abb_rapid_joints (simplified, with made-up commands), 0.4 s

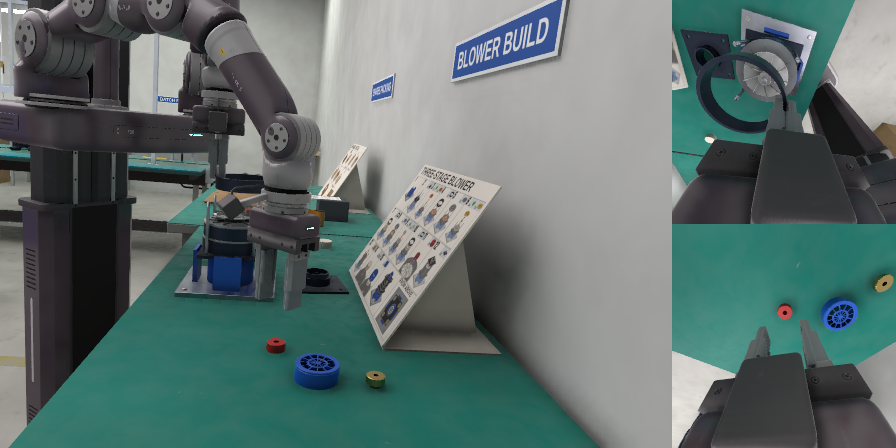R joints -1 68 12 57 -1 43 -81, 582 -181 84, 0 -1 -100, 99 -13 0, 45. L joints -41 27 3 130 -2 20 -8, 297 -12 222, 1 1 -100, -78 -62 -1, 5. Torso joints 805. Base. Camera 989 -755 326, -48 86 -18, 86 50 9
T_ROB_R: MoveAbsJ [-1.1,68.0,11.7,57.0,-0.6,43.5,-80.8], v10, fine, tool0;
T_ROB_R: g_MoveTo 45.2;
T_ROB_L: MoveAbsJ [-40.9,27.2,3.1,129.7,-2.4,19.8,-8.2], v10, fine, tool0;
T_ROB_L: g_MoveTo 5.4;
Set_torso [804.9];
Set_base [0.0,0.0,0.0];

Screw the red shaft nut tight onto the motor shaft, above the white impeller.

T_ROB_R: MoveAbsJ [-1.1,68.0,11.7,57.0,-0.6,43.4,-80.8], v10, fine, tool0;
T_ROB_L: MoveAbsJ [-44.2,28.1,2.8,127.8,0.0,21.1,-10.0], v60, fine, tool0;
T_ROB_L: g_MoveTo 0.4;
